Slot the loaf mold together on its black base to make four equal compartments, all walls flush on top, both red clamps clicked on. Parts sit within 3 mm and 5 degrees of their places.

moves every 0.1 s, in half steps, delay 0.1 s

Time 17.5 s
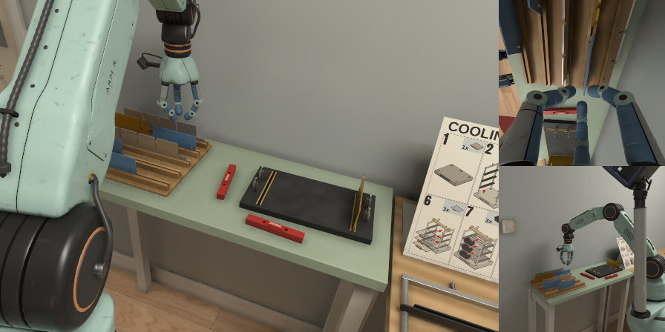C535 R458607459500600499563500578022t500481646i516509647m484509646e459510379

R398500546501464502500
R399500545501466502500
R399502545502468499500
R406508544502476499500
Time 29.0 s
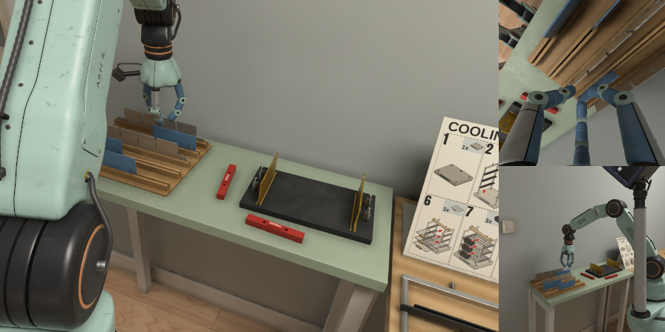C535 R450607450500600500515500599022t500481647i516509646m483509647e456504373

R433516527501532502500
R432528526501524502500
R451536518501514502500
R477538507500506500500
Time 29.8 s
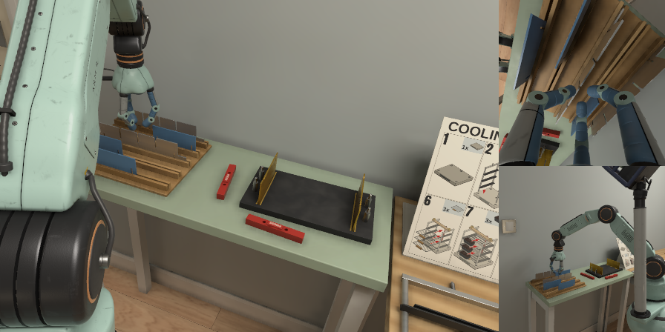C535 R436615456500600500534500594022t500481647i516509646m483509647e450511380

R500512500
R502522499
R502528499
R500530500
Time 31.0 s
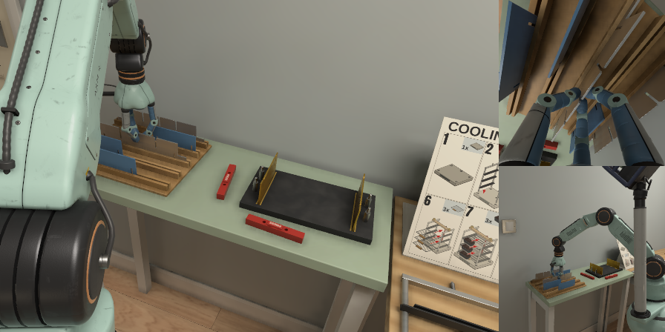C535 R436624455500600500534500594006t500490648i509506648m491506648e449515383

Rt500503498i497498498m503498498
Rt500514492i484490490m514490490
Rt500526485i473484479m525484479
Rt500531478i468480470m531480470
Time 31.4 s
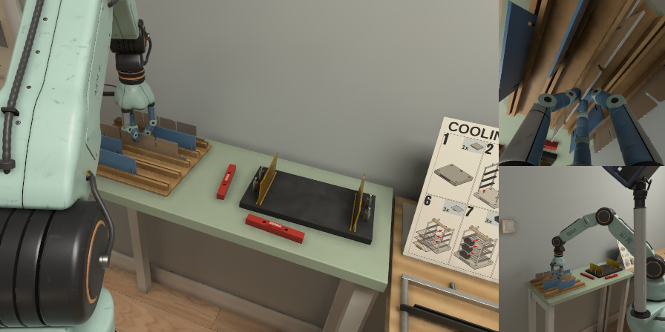C535 R436625455500600500534500594000t500492647i505505646m494505646e449515383

Ri470480471m531480470
Rt500529479i469480470m531480469
R500496500
R500480500
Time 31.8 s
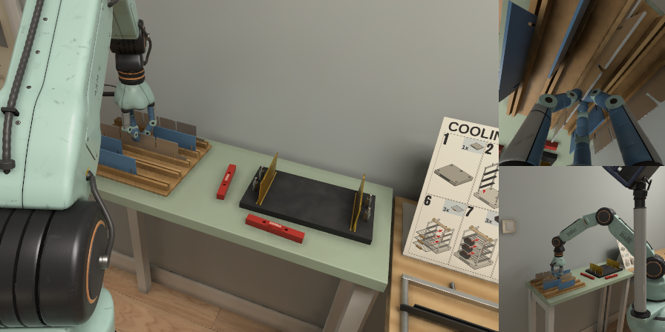C535 R436624455500600500534500594000t500492646i505505645m495505646e449515383

R502460499
R509438495
R518422491
R540422482
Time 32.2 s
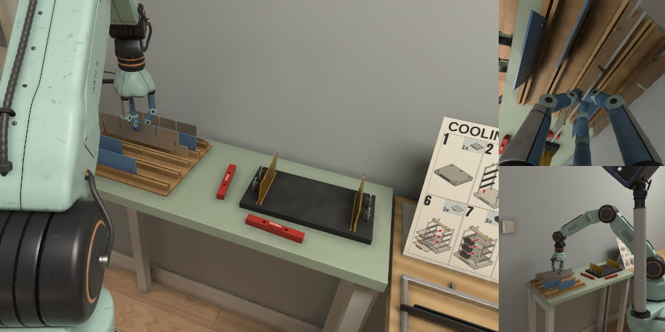C535 R438612454500600500534500594000t500492646i505505645m495505646e451509378

R563430470
R581450461500498500500
R588468457
R592482455
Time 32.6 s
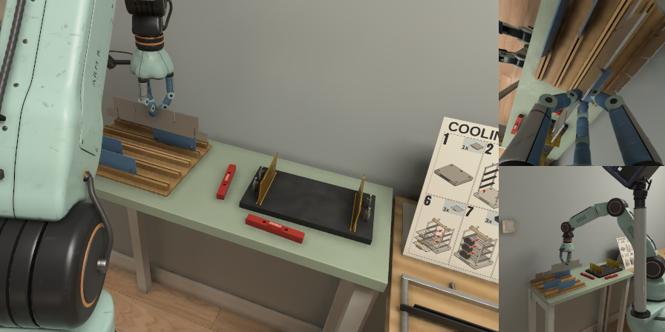C535 R455600446500600501533499594000t500492646i505505645m495505646e458500368

R595492454
R597498453
R597498453
R597498453
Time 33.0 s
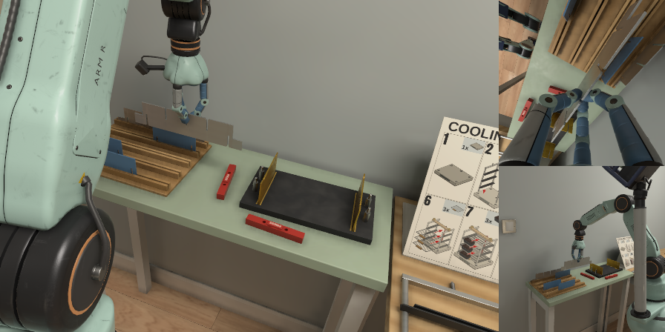C535 R476600436500600501533500594000t500492646i505505645m495505646e465495360

R595500454
R594500454499498498500
R595498454
R597498453
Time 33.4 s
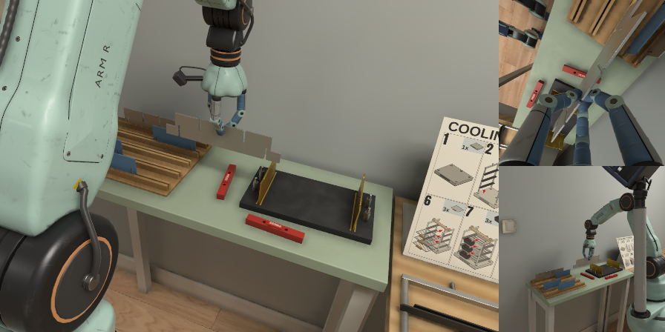C535 R497599426500600501532499595000t500492646i505505645m495505646e471493355

R597500453
R598500454
R596500455
R595502454
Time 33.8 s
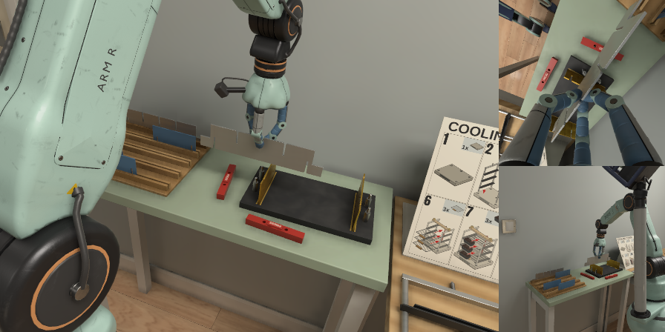C535 R519599415500600501532499595000t500492646i505505645m495505646e477493352

R594506454
R588510457499498498500
R579516462
R553524473
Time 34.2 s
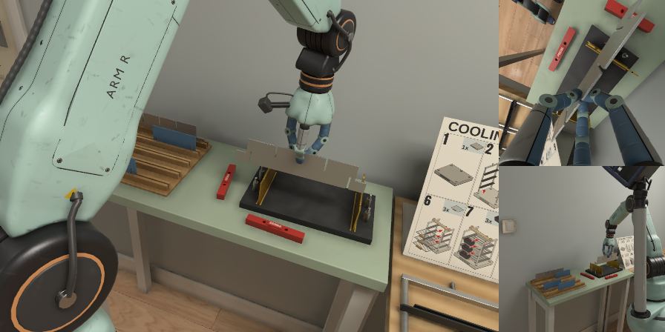C535 R538602406499600501531500595000t500492646i505505645m495505646e485496352

R527526486
R509516495
hold
hold
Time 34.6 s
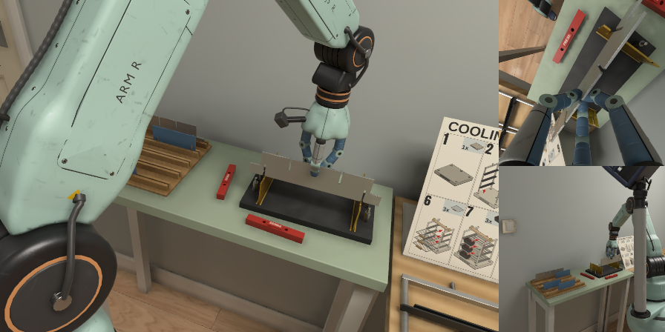C535 R541605404500600500531500595000t500492646i505505645m495505646e488497353

R500504500498500501500
R501510502
R501512502498500501500
R500512500
R499518498
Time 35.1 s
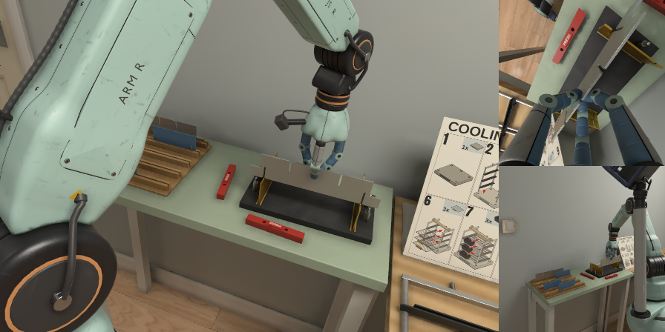C535 R542608404499600499531501595000t500492646i505505645m495505646e489498354

R497524499
R500528500
R501530502
R501526502
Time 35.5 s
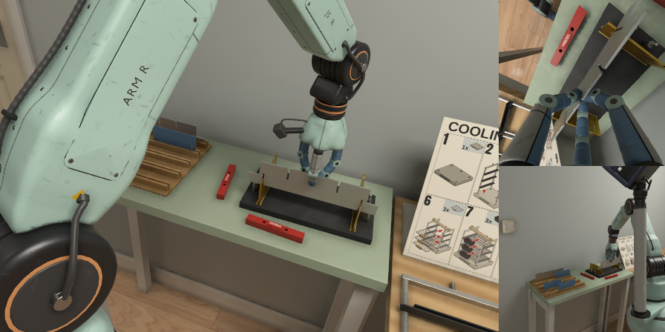C535 R542613404499600499531501595000t500492646i505505645m495505646e491501356

R500520500
R499512498
hold
hold
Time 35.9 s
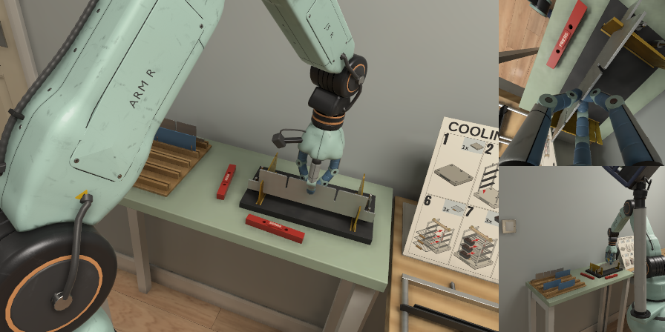C535 R542617404499600499531501595000t500492646i505505645m495505646e492502357

hold
R500506500
R500514500
R498520501
R498520501
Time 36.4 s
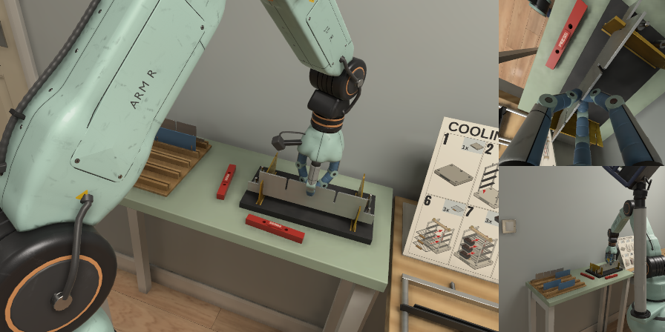C535 R541619404499600499531501595000t500492646i505505645m495505646e493503358

R500518500
R500514500
hold
hold
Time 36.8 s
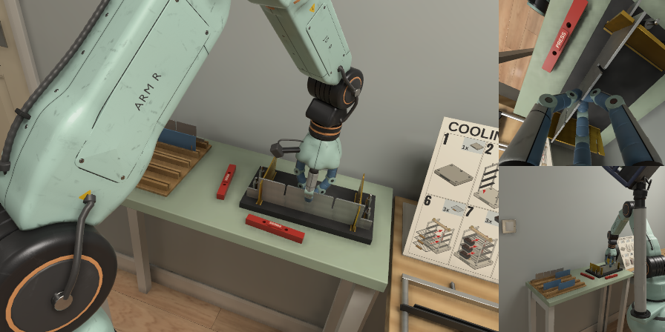C535 R541623404499600499531501595000t500492646i505505645m495505646e494504359

Rt500522486i476484479m525484479
Rt500508496i491494494m509494494
Rt500499500i501500500m499500500
Rt500497500i502501500m498501500
Rt500495500i504502500m496502500
R502500499t500490499i508504500m492504500
